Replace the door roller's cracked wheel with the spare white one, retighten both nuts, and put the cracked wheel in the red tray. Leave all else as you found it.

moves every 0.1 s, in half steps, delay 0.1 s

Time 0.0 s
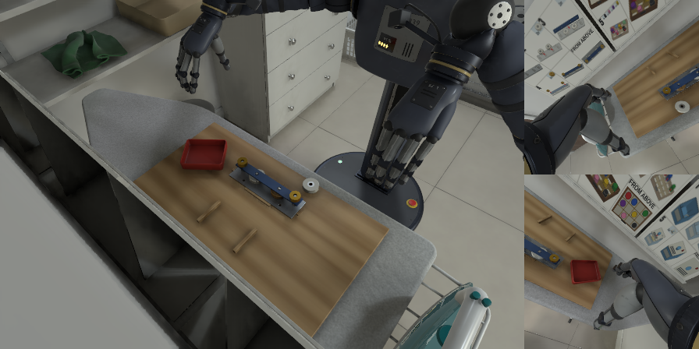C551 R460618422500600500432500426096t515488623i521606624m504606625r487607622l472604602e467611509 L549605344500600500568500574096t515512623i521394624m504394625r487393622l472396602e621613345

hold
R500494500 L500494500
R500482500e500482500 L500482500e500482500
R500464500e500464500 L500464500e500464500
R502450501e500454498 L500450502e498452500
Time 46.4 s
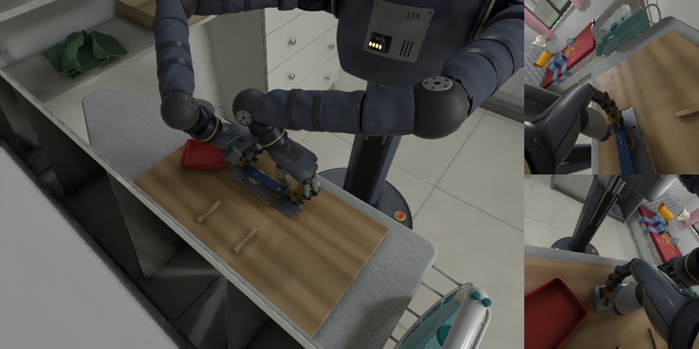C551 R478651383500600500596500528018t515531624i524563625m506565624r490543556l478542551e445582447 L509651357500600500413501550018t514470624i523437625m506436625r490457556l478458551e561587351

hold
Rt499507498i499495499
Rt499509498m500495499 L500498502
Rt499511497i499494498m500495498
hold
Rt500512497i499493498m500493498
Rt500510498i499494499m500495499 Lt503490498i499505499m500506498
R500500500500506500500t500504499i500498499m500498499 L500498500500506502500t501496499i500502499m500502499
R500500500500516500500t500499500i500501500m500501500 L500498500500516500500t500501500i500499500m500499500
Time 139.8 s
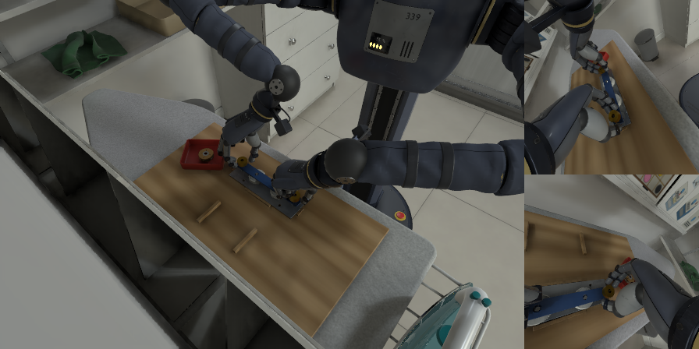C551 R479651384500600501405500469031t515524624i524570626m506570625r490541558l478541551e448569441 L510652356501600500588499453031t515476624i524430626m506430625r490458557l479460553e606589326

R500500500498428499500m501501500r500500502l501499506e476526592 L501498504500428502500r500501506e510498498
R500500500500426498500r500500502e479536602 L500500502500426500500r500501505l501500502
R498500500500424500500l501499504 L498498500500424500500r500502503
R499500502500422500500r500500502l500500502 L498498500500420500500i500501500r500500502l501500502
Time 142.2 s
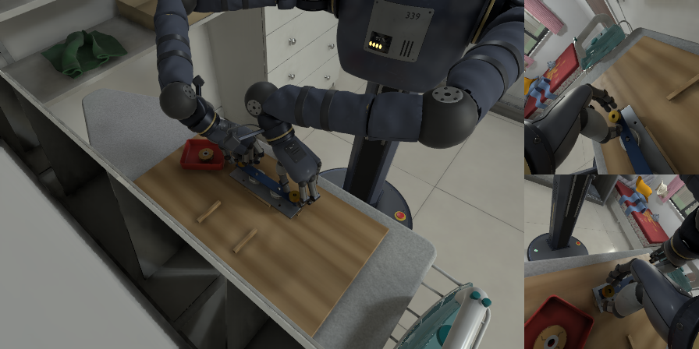C551 R478651384500600500600500499033t515523624i524571626m507571625r490541566l479539559e443583455 L509651357500600500431500572033t515477624i524429625m506428625r490460566l478461560e564590348

R500502500500504500500i500494500 L502500500500504500500
R500500500500506500500i500494500m500495500 L500500500500506500500i500504500m500505500
Rt500504500i500495500m500495500 L500500500500506500500t500496500i500504500m500505500
R500500500500506500500t500504500i500499499 L500500500500506500500t500496500i500504500m500505500
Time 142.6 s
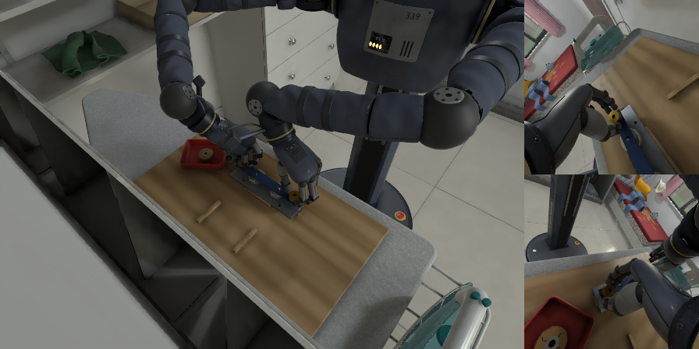C551 R478651384500600500600500497023t515527624i524565626m507566625r490541566l479539559e443583456 L509651357500600500433500574024t515473624i524433625m506434625r490460566l478461560e565590347

R500500500500508500500t500504500i500500499m499500500 L500500500500508500500t500501500i500502500m500501500
R500500500500536500500t500503499i499495499m500498499 L500500500500534500500t500495499m500502499l501500499
R500500500500576502500t501508498i499492499m500495498r500500498l500500498 L500500500500574500500t501489497i499503499m500504498r500500497l501500497e534498469
R500500502500596502500t502513496i499489498m500493498r500500497l501500497 L502500501500596500500t501485496i499505498m500506497e552506457
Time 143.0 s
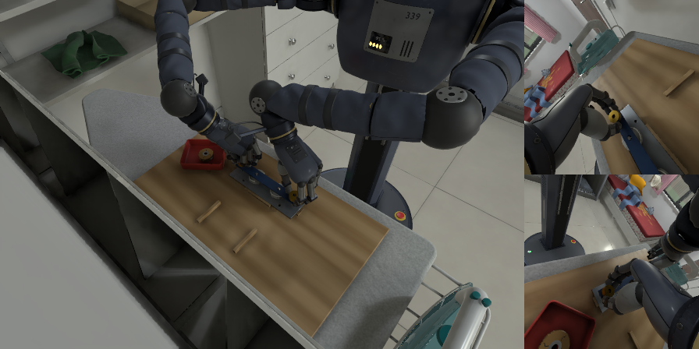C551 R478651384500600500597500477020t514529624i524564626m506564625r490541565l479539559e443583463 L509651357500600500449500586021t515471624i524436625m506436625r490460566l479461559e568589344

R500500502500596500500 L502498501500596500500t500487496r500500497l501500497e550484459
R500500502500588500500m499494497r500500497l501501497 L502498500500588500500t499487496i499507498m500507497r500500497l501500498
R500500502498580500500i498491497r500500497e506486544 L501498498500578500500m500507498l500500498
R500500502498572500500l500500498 L502498500500570500500r500500497l500500498
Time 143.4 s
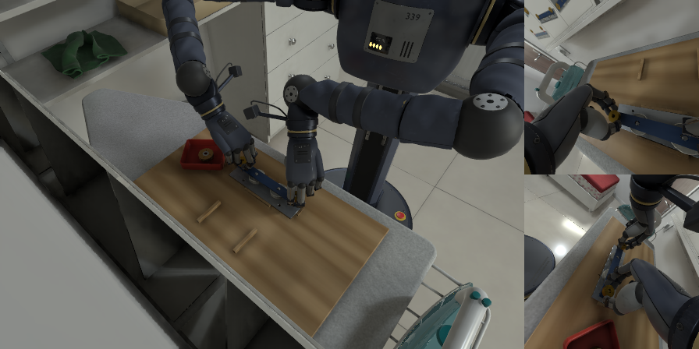C551 R478651384500600501562501421018t514530624i525563626m506563625r490541562l479540556e443581476 L510652357500600500514500599018t517469624i524436625m506437625r490460562l479461555e579585336

R500500502500568500500t504512496m500495498r500500497l500500498e504506524 L502498500500568502500t498488496l500500498e554494469
R502500501500568500500 L502498500500568502500r500499497l500499498
R502500501500570502500r500501497l500501498 L500498498500570500500
R502500500500572502500 L500498498500570500500e558486476
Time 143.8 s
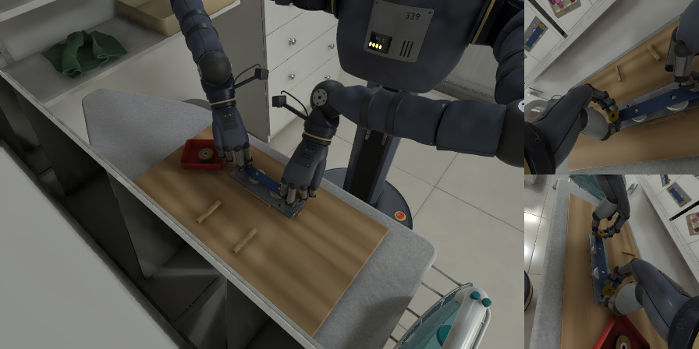C551 R479651384500600501516501401018t514530624i525563626m506563624r490541558l479540553e444582479 L510652357500600500561500579018t517469624i524436625m506437625r490460558l479460553e590583330

R500500500500578500500 L502498500502576501500r500499498l500499499
R500500500500586500500m500496499r499501499l500501499 L502500500502586501500e561480481
R502500500500588502500 L502500500502586500500
R502500500500578502500 L500500500502576500500r499499499l500499499
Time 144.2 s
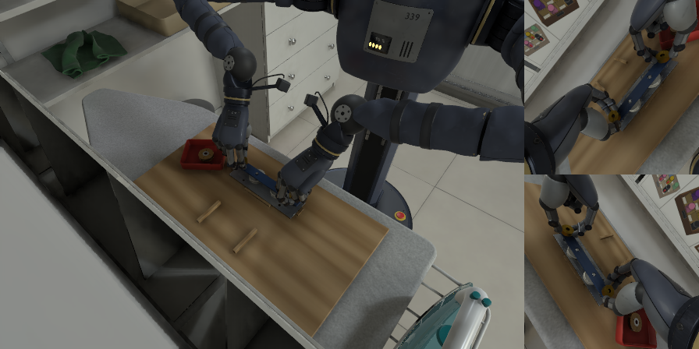C551 R479651384501600500458501409018t515529624i525563626m506563624r490542557l478541552e443585469 L510652357500600499595500532018t516469624i524436625m506437625r490458557l478459552e602579327

R502500500500568502500 L500500498502568500500
R501500498500564502500 L500500498502564501500
R501500498502562501500 L500498498500560502500
R501500498502562500500 L500498498500560500500
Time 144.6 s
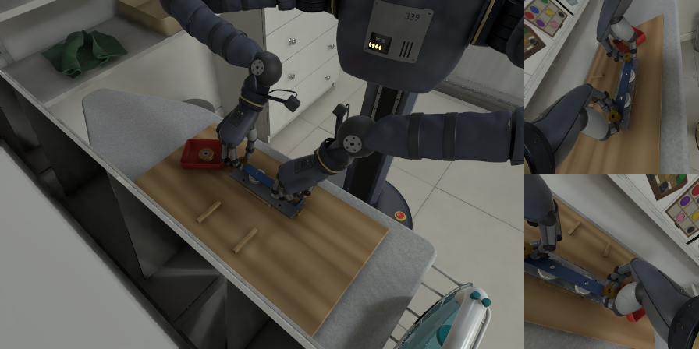C551 R479651384500600499420500441018t515529624i524563626m506563625r490542556l478542551e443588454 L510652357500600500599500483018t516470624i524437625m506437625r490458556l478458551e604576326

R502500500502560500500e513510433 L500500498500560500500e503568493
R500500500502564500500e515502433 L498500500500564500500e502598500
R502500500502576500500e520480421 L500498500500576500500e482606510
R501500498502590500500e527458414 L500500500500590500500e454584521
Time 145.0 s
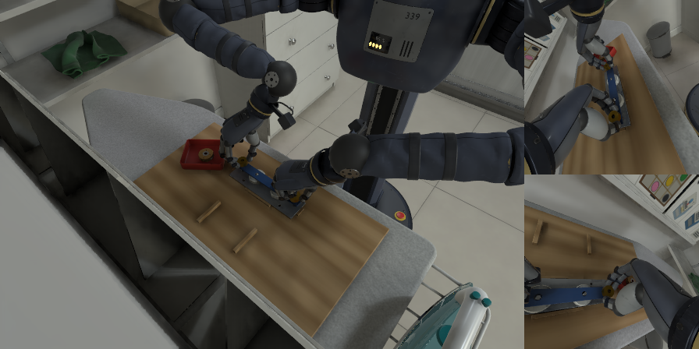C551 R479651384501600499401500483018t515529624i525563626m506563625r490542556l478542551e446588440 L510652356500600499581499441018t515470624i524437625m506437625r490458556l478458551e603594327

R500500498504600501500e533440414 L500500500502602500500
R500500498504604501500t505513496i498491497r500501499e537434423 L500500500500606500500
R500498500502574500500e528450452 L498498500500574500500
R500498500500534500500 L498498500500532500500
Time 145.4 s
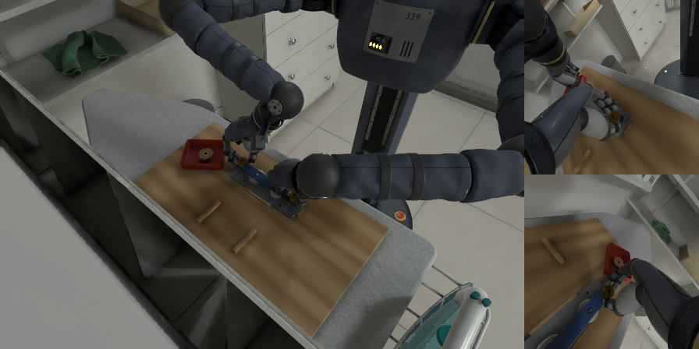C551 R479651384499600500414500551018t515529624i524563625m506563625r490543556l478542551e453576426 L510652356500600500523500403018t515470624i524437625m506438625r490458556l478458551e589600333

hold
Lt498487497r500499500
Rt503511497i498492498m500497499 Lt498489497i499504499m500505498
R500500500501494498500t501505499i499497499m500499499 L500500500498496500500t499495499i500502500m500502499
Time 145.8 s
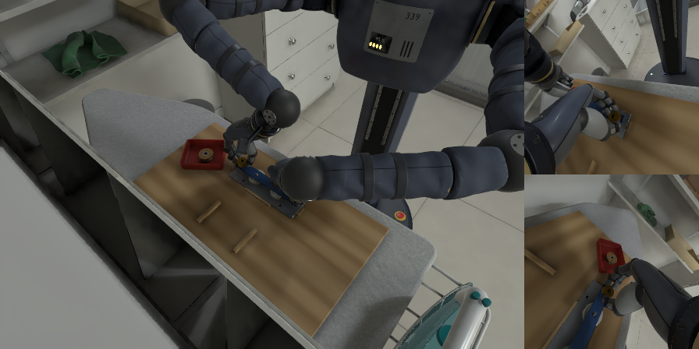C551 R479651384499600500418500557018t516529624i524563626m506562625r490543556l478542551e453576425 L510652357500600501516501401018t516470624i524437625m506438625r490458556l478458551e588600333

R500500500500486500500t500499500i500501500m500501500e500482502 L500500500498488500500t500501500i500499500m500499500r500501500
R500500500500456500500t500498500i500501500m500502500e500466508 L500500500500456500500t500502500i500498500m500498500
R500500500500420500500t500497500i500503500m500503500 L500500500500418500500t500503500i500497500m500497500
R500500502500404500500t500496500i500504500m500504500 L502500500500402500500t500503500i500496500m500496500
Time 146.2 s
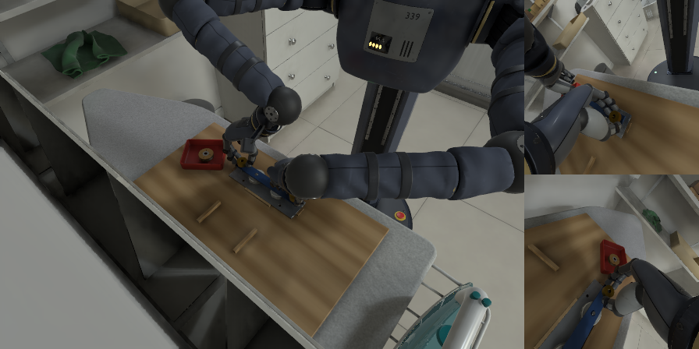C551 R479652383500600500407500536022t516527624i524565626m506564625r490543556l478542551e453571428 L509652356500600500538500407022t515472624i524435625m506436625r490458556l478458551e596599330

R503498503500406500500t500495500i500506499m500506500r500499504l500499501 L502498501500404500500t500505500i500495500m500494500r500500503l500501503e570470475
R500498502500414500500t499497501i500504500l501498505 L500498502500412502500t500503500r500501503e551450480
R500500502500422500500r500497504l500499504 L500498502500422502500t500502500r500501507l501502505
R500500502500430500500r500499505l500499502e475516576 L500500502500430502500l500501503
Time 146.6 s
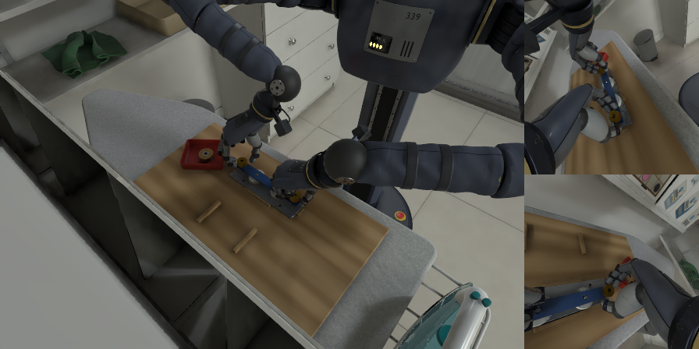C551 R479651384500600500403500478032t516523624i524570625m506570625r490542559l478540553e449569437 L510651356500600499584499446032t515476624i524430625m506430625r490459558l478459553e605594326

R500498500500432500500m500500501r500499505l500500502e473530586 L500500502500432500500l500500503
R499500502500430498500r500500504 L500500502502430500500r500500502l500500502
R499500502500430498500e484530598 L500500502502428500500r500500502
R498500500500428500500r500500501l500500502 L500500500500426500500r500500502l501500501
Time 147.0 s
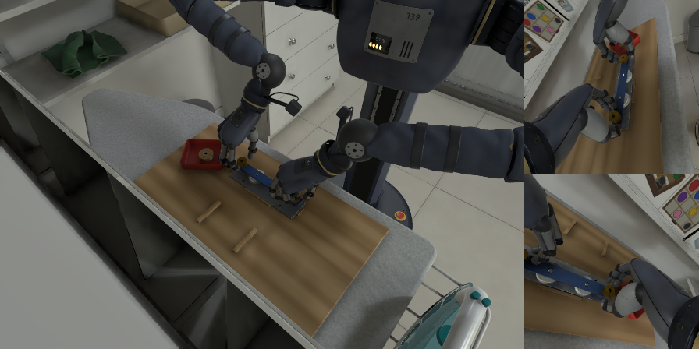C551 R479651384500600501427500432033t515523625i524571626m506571626r490540565l478540557e444573454 L510652357500600500600500494033t515477624i524429625m506429625r490459564l478460557e607587326

R498502500500420500500r500500501 L498500500498418500500l501500501e463518509
R498502500500414498500 L498500500498412500500
R498500500500420498500l501500501 L498498500500418500500l500501501e443516518
R498498500500430498500 L498498500500430500500
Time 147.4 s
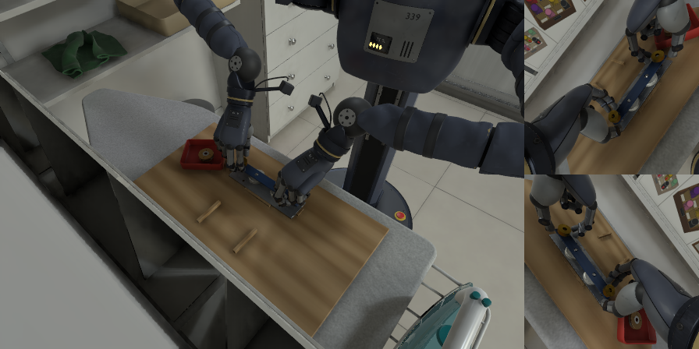C551 R479652384499600501484501401033t515523625i524571626m506571626r490540566l478540558e444575474 L510651357499600500583500556033t515477624i524429625m506429625r490459566l479460559e597592328

R500500500500438498500e503478514 L500500500500436498500
R500500498500440498500l500499501 L502502500500438498500
R498498499500442498500e500500498 L500500500500440498500e446510525
R498498499500442500500e496526501 L500502500500442498500
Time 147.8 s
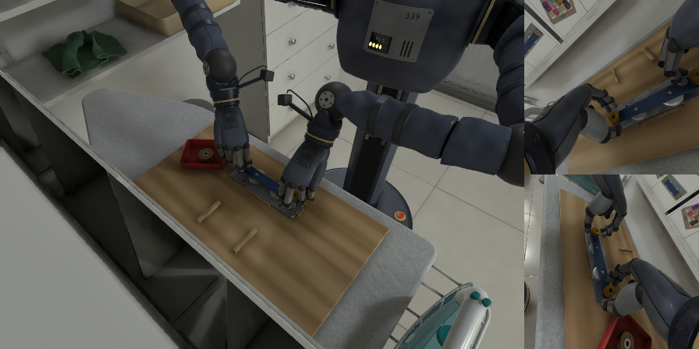C551 R479651384500600501530501404033t515523625i524571626m506571626r490540566l479539559e444573475 L510651357499600500548500588033t515477624i524429625m506429625r490459566l478461559e587595333

R498500500500442500500e495536495 L498500500500444498500
R500502500500436500500e494540485 L498500500500436498500e448498531
R502500500500422498500e495544470 L500500500500424500500e440472535
R502500500500410498500 L500500500500412500500e438486541
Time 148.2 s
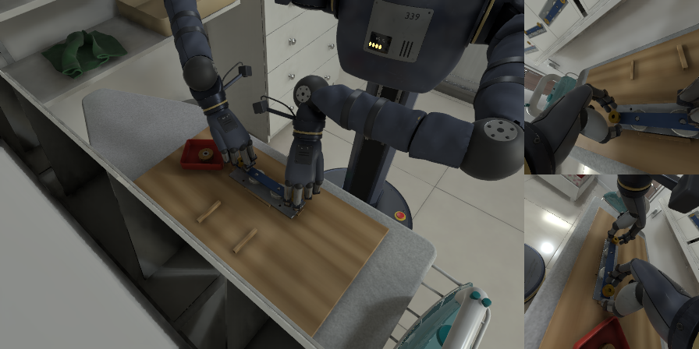C551 R478651384499600501563501422033t515523625i524571626m506571626r490540566l478539560e443579474 L509651357500600500511500599033t515477624i524429625m506429625r490459566l478461559e579596337

R500500500500400498500 L500500498500402500500e441496545
R500498498498404499500 L500500500500406498500e450480541
R501498498500440500500 L500498500500442500500
R502500500 L500498500500480500500
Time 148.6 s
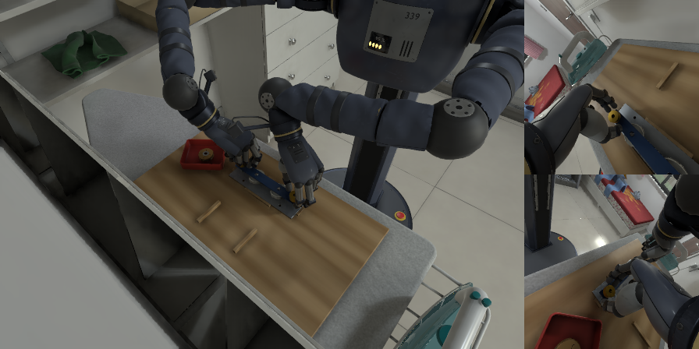C551 R478651384501600500599499486033t515523625i524571626m506571626r490540566l478539560e443583458 L509651357500600500442500581033t515477624i524429625m506429625r490459566l478461559e566591346

hold
R502500501500500500500 L502498501500500500500
R500500500
hold
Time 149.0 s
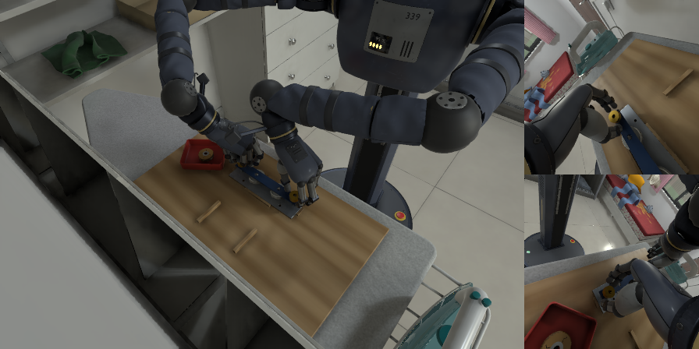C551 R479651384500600500599500489033t515523625i524571626m506571626r490540566l478539560e443583457 L509651357500600500439500579033t515477624i524429625m506429625r490459566l478461559e566591346

hold
Rt500502500i500498500m500498500 Lm500501500
R500500500500502500500t500506500i500494500m500494500 L500500500500502500500t500496500i500505500m500505500
R500500500500504500500t500506500i500494500 L500500500500504500500
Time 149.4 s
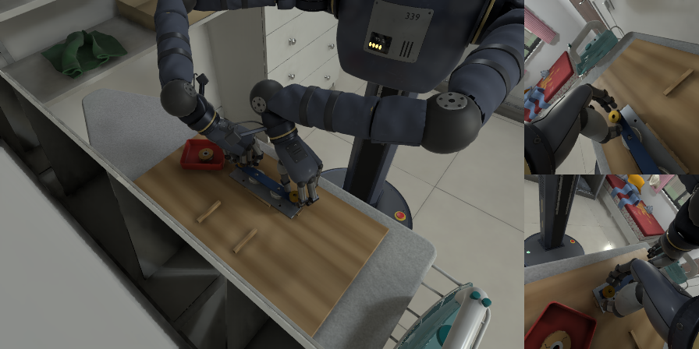C551 R478651384500600500599500489031t515524625i524570626m506569626r490540566l478539560e443583457 L509651357500600500439500579032t515477624i524430625m506430625r490459566l478461559e566591346

R500500500500506500500t500506500i500493500m500494500 L500500500500506500500t500496500i499505500m500505500
R500500500500506500500t500502499i499498499m500498499 L500500500500506500500t500496500i499505500m500505500
R500500500500506500500t500507498i499497499m500496498r500500499l501501499 L500500500500506500500t500496500i500504500e503492497
R500500500500514500500t501512496i499495498m500494497r500500497l501500497 L500500500500514500500t500496500i501500500m501500500e505486495
